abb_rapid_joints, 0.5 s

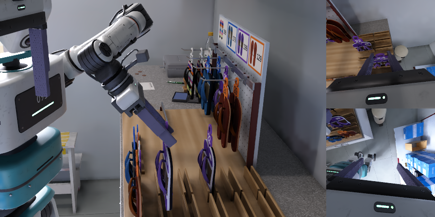R joints -2 140 39 86 -35 115 -151, 311 -312 1344, 0 0 -100, 0 -100 0, 128. L joints 125 7 -97 102 -93 97 113, 475 21 1160, 60 24 -76, 37 -93 0, 49. Torso joints 392. Base. Camera 702 -836 1572, -25 90 -36, 96 28 1
T_ROB_R: MoveAbsJ [-2.1,140.0,39.1,86.3,-35.1,115.1,-150.8], vmax, fine, tool0;
T_ROB_R: g_MoveTo 128.0;
T_ROB_L: MoveAbsJ [124.8,6.9,-96.9,102.0,-93.5,97.2,112.6], vmax, fine, tool0;
T_ROB_L: g_MoveTo 49.5;
Set_torso [391.6];
Set_base [0.0,0.0,0.0];

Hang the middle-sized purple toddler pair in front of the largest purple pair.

T_ROB_R: MoveAbsJ [-2.1,140.0,39.1,86.4,-35.1,115.1,-150.8], vmax, fine, tool0;
T_ROB_L: MoveAbsJ [128.3,30.0,-97.3,121.0,-93.3,97.6,108.1], vmax, fine, tool0;
T_ROB_L: g_MoveTo 44.5;
